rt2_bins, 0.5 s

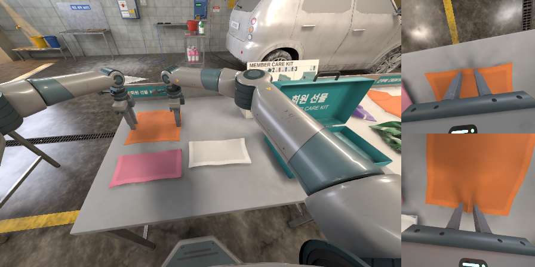R 723 45 865, 1 0 -100, 100 -2 1, 31. L 729 287 865, 1 0 -100, 100 -2 1, 35. Base. Head -7 45. Camera 137 -8 1350, 70 -9 -71, -12 -99 0

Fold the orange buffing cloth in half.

0 128 127 128 128 128 128 214 128 128 128 128 128 128 214 128 128 128 128 128
